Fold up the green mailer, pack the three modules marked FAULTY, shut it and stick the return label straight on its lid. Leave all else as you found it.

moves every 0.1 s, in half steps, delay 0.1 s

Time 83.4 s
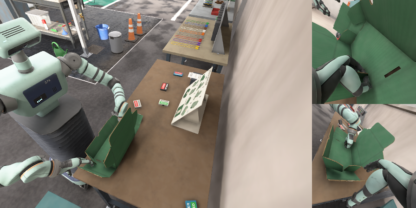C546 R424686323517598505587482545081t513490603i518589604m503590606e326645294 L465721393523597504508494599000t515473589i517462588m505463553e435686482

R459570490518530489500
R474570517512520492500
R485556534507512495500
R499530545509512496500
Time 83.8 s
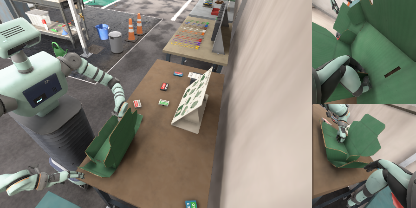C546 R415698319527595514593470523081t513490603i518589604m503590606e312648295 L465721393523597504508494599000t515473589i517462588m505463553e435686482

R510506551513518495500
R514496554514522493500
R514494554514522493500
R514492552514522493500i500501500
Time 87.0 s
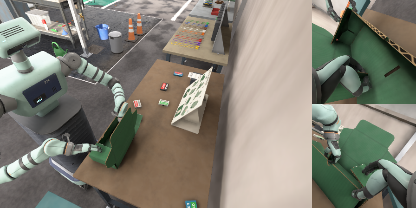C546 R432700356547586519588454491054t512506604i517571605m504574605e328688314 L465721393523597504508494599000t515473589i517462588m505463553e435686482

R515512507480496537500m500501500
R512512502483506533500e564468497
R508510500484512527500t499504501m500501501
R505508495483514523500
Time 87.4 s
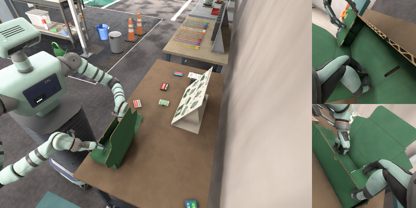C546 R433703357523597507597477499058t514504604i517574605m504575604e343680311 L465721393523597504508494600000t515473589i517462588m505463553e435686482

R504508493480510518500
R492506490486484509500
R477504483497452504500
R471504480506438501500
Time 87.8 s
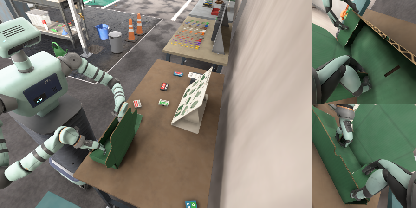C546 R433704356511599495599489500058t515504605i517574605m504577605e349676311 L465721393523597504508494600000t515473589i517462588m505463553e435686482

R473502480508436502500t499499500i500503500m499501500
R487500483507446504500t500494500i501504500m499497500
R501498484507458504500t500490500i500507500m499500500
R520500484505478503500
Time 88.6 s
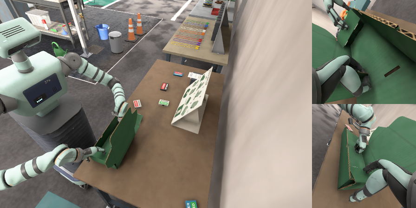C546 R433704350508599508585488551072t513497605i517581605m504582605e344666303 L465721393523597504508494600000t515473589i517462588m505463553e435686482

Rm499498500
R502500498500500500500i500498500m500497500
R509500496500492500500t500506500i500493500m500492500
R516502493500486498500t500510500i500489500m500487500
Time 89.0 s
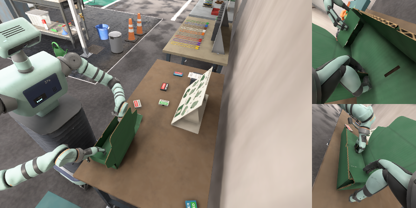C546 R433704350509599509585488552071t513497605i517580605m504582605e344666303 L465721393523597504508494600000t515473589i517462588m505463553e435686482

R516502493500484498500t500510499i500489500m499487500
R513502495500486498500t500508499i500490500m499501500
R513502495500488498500t500508500i500495500
R513502496500488498500t500504500i500497500
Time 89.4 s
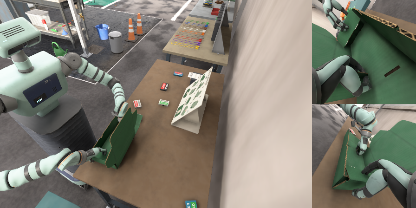C546 R436704349510599510578486562051t513509604i517567606m505576605e346666304 L465721393523597504508494600000t515473589i517462588m505463553e435686482

R513500498500486498500t500499500i500499500m499500500
R511500498500484498500t500505499i500495499m499496500
R511500498500480498500m500496500 L499514504
R511500498501478496500t500506499i500495499m500496500 L500504502
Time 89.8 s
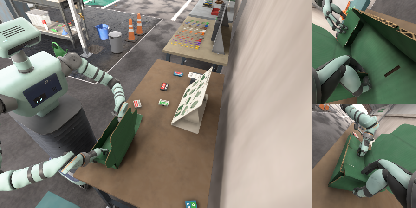C546 R438704348510599512569484570045t513513604i518565605m503576605e349667306 L465721393523597504508494599000t515473589i517462588m505463553e435686482

R506500499503478495500t500504500i499495500m500497500 L498494502
R500500502505478495500i499496500 L498488502
R495500503503486496500t500504500i500496500m500497500 L498488500t502483489m500499499
R496498501i500496500m500497500
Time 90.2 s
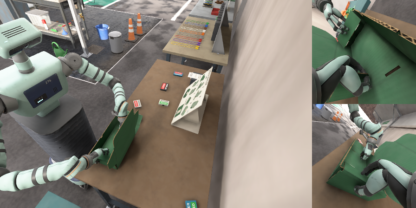C546 R440705348511598517556480580038t513517604i517562605m503573605e352669308 L465720393523597505508493599000t515473591i517462589m505463553e436686482

Rt500505500m500497500
Ri500495500m500497500
Rt500505499 L498498502
Rt500503500i500496500
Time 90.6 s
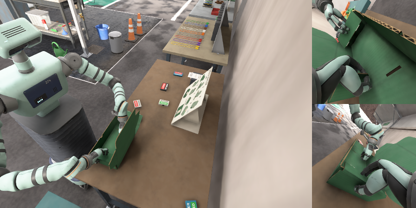C546 R439704348511598517556480581035t513518604i518561605m503569605e352669308 L465720393523597505508493599000t515473591i517462589m505462553e436685482

R498500502500498500500t500504499i500496499
R500506502495496503500t500506499i500494499m500499500
R502514502489494506500t500507499m500498500
R502516502486490507500t500505499i500493499
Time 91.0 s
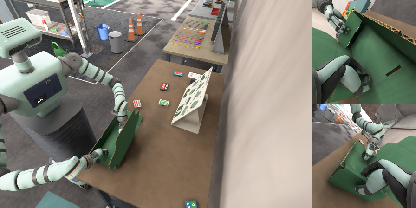C546 R440705348510598515554482582033t513519604i518561605m503568605e353668308 L465719393523597505508493599000t515473591i517462589m505462553e436685482

R502512500486488509500
R502508498484488509500t500503500i500494499m500498500
R500508498484490509500t500503500
R498508498489490506500t500503500
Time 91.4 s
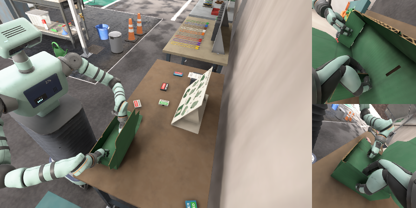C546 R440708348502600504548495588025t513523604i518556605m503566605e358666310 L465720393523597505508493599000t515473591i517462589m505461553e436685482

R499506496495488503500t500503500i500496500m500498500
R497508493498488500500t500504499i500495499m500497499
R497508493500490498500t500505499i500494499
R497506495503492495500t501506499i500493499m500497500
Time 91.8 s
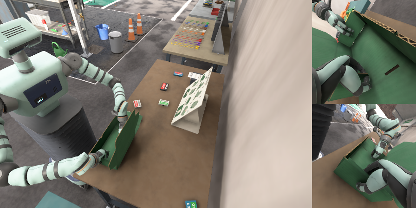C546 R440709347501600501540499592020t513526603i518555605m504564605e362665311 L465720393523597505509493599000t515473591i517462589m505461553e436685482

R497502495509496487500t501506498i499492498m500498500
R497502495511498484500t500506498m500498500
R496502497512498482500t500507498i499491498
R498502498509500487500t500509498i500489497m500497500
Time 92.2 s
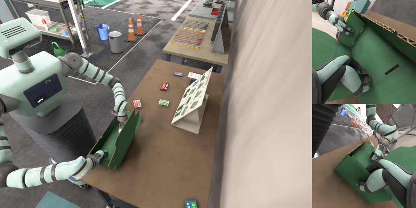C546 R440710346510599508536489592017t513528603i517555605m504561604e359667311 L465720393523597505509493599000t515473591i517462589m505461553e436685482

Ri500488497
R498506500t501511497i499487496m500497499
R498512502t501512496i499485495m500497499
R500516502t501513495i499485495m500497499
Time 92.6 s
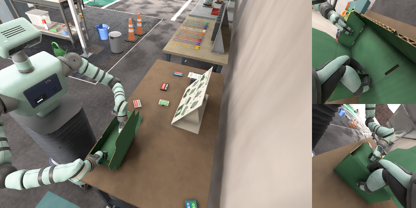C546 R440710346513599510536485592014t513529603i518554605m504558604e357670311 L465720393523597505509493599000t515473591i517462589m505461553e436685482

R500522502t501514495i500485495
R500526502
R500526502t502515495i499486496m500499500
R499520504t503516494i498486495m500499500
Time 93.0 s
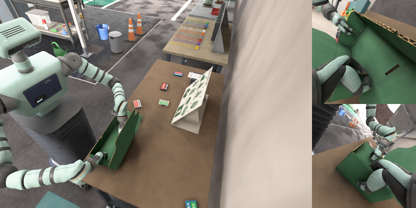C546 R440712346514599510536485592010t512531602i519551605m504556603e357671312 L465720393523597505509493599000t515473591i517462589m505461553e436685482

Rt503517494m500498500
Rt503517493i499487494
hold
Rt504518492i500486494m500499499
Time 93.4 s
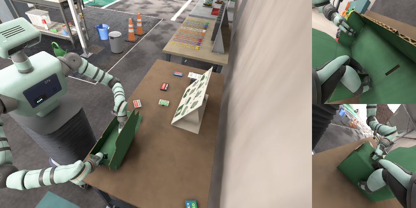C546 R440713346514599510536485592006t511532602i516549604m504554603e357671312 L465720393523597505508493599000t515473591i517462589m505461553e436685482

R501510504
Rt505519491i501484493m500499499
R501510504498500502500 L500496500t500488495i502509493
R501516506493500503500t505520491i500483493m500499500 L498494500t500498499i500502499
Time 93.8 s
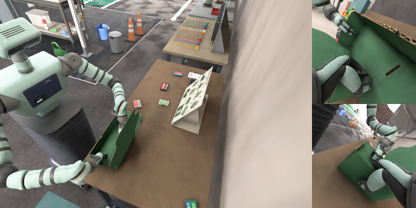C546 R440713346513599510536486592005t511534601i518549604m504553602e357671312 L465720393523597505508493599000t516473591i517462589m505461553e436685482

R500520508489500504500 L498490500498504498500t500501500i500499500
R500524508487500505500t504521489i499482492m500498500 L498484502494510491500t500501499i500499500
R503524507489500504500 L502478502489514485500t500502499i499499500
R501522504493500503500t506523488i502481491m500498499 L510470500488512487500t500502499i499498501
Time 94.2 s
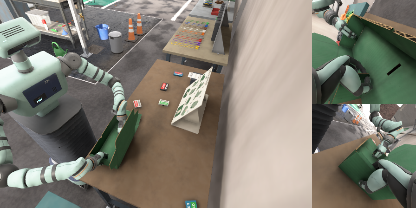C546 R440714346511599502537494593004t511534601i516549604m504552603e358670312 L464717393528596500513496599002t516476592i517461590m505461553e436685483

L514468491492510490500t498505498i498490501m500500502
R499520504 L509470473494510491500t497510498i498482501m500503505
L506472458491508492500t495514498i497479501m500503508
L507480453491508492500t496514499i498483500m500501505
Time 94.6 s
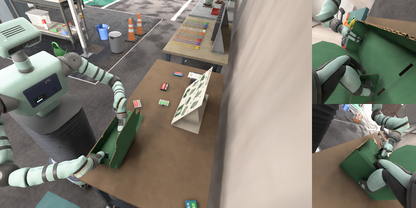C546 R441715347511599501537495593003t511535601i515549604m504552602e359670312 L467711389535593492521501598016t515485591i515448591m505463556e437684483

L513488454494508491500t496513500m500500504
L518494459494508491500
L518496469493508493500t499505499i500498500
L511498484t500501499m500500501e497504485
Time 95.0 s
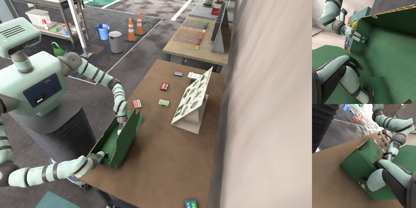C546 R441715347511599501537495593003t511535601i515550604m504552602e359670312 L470709379540590485527504596037t511499591i513435591m505463562e438684475

Lt500498499
Lt501497499
Lt501496499
Lt502496499
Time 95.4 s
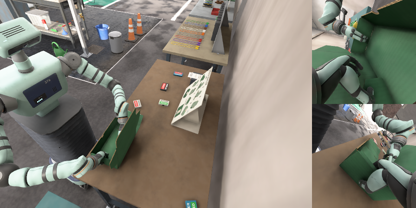C546 R441715347511599501537495593003t511535601i515550604m504552602e359670312 L471709378541590483528505596035t512497591i514435591m505463562e438684474

hold
L502500498t502498500
Lt502498500
hold
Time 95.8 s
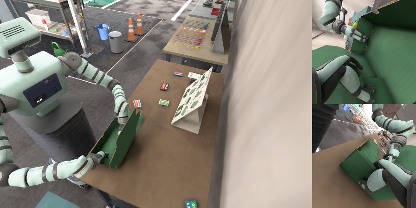C546 R441715347511599501537495593003t511535601i515550604m504552602e359670312 L471709378541590483528505596031t514493591i514435591m505463562e438684473

L502498500
hold
L500498500t499498499i500501500
L487492491499500504500t498494499i500505500
L471484480496500507500
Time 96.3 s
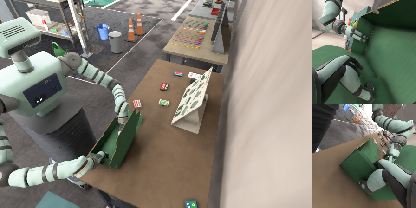C546 R441715347511599501537495593003t511535601i515550604m504552602e359670312 L471709378540590483528506596029t515491591i514435591m505463562e438684473

L464480468495498513500t499495500i501505501
L463476460494498519500t500496500i501505500
L471474453491498523500t500496500i501505500
L478472449491496523500i500505500
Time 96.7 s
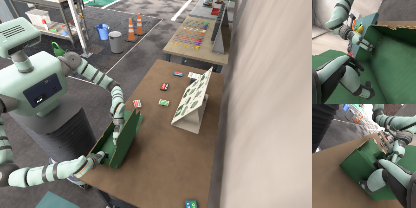C546 R441715347511599501537495593003t511535601i515550604m504552602e359670312 L463704370530593480526513596020t514485591i514442592m505463562e438684469

L482472447491496523500t500497500i500505500
L482474445491498523500t500496500i500505500
L485478444491498523500t501496500i501505500
L485484444489496522500t501495500i501505500
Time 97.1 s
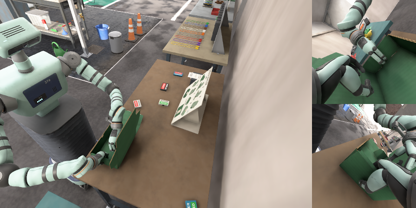C546 R441715347511599501537495593003t511535601i515550604m504552602e359670312 L458698358514596474520523595012t514481591i515448592m505463562e438681459

L486494446490496518500t501495500i501505500
L490504449493498515500t500496500i500505500
L492510458496498509500t500496500i500505500
L495510466t500496500i500505500
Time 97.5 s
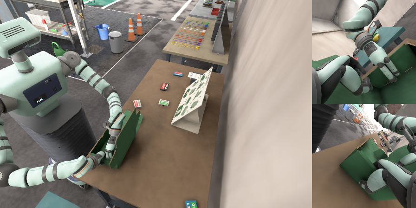C546 R441715347511599501537495593003t511535601i515550604m504552602e359670312 L455698346501595469514530594004t515475591i516454592m505463562e436679449

L498506481t500496500
Lt500496500
Lt500495500
Lt500495500
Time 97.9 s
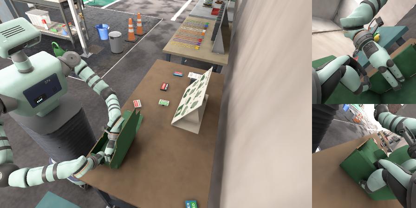C546 R441715347511599501537495593003t511535601i515550604m504552602e359670312 L454699342501595469514531594000t515471591i516457592m506463562e435678444

Lt500495500
Lt500495499
Rt505518492i501483493m500499500 L502502502t500498498i500502498
Rt504511496i502488496m500502501 L505510507500502500500t501498498i501503498m500500498
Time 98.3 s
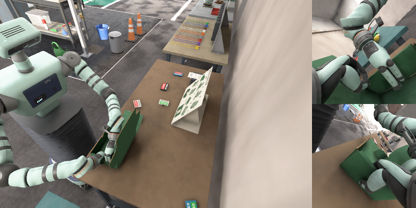C546 R441715347511599501537495593003t511535601i515550604m504552602e359670312 L454700343501595469514531594000t514466591i516457592m506463562e435679445

Rt503505499i502491498m500504502 L506516509500504500500m500500497
Rt503502500i502493499m500505502 L505518505t500498499
Rt502500501i500494499m500504501 L502516502t500498499m500500497
Rt501499501i500495499m500503501 L499518504
